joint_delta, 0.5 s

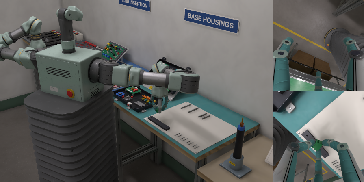R joints 78 77 -91 135 -132 100 -60, 321 -346 854, 0 -1 -100, -4 -100 1, 24, tips 0 -20 146, 17 10 146, -18 10 146. L joints 113 97 -79 138 -128 151 -72, 219 420 1041, 0 0 -100, 56 -83 0, 142, tips 0 82 147, 71 -41 147, -71 -41 147. Torso joints 329. Base. Camera -1076 -988 1711, 78 44 -44, 48 -88 -2

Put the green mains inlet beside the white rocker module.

R542260460498488526241485t500506498i494496497m506496497 L500501501500500501499500 B500500500
